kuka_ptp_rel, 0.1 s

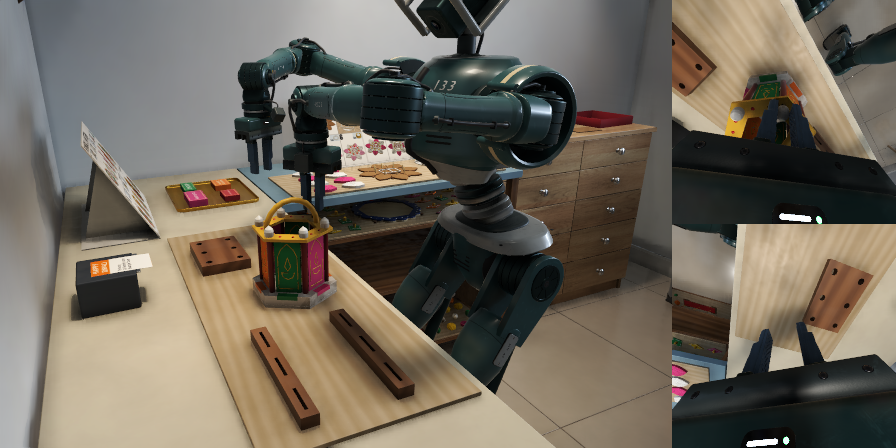R joints 122 59 -118 115 -75 84 111, 404 -266 992, -1 0 -100, 87 50 -1, 34. L joints 98 9 -94 103 97 -86 -48, 363 -39 958, 0 0 -100, -64 77 0, 17. Torso joints 369. Base. Camera 754 944 1294, -39 -86 -34, -91 41 -1

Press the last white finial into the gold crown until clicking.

L: PTP_REL {A1 -0.28, A2 -0.02, A3 -0.23, A4 -0.04, A5 -0.32, A6 0.21, A7 -0.03}
L: GRIP(0.0)
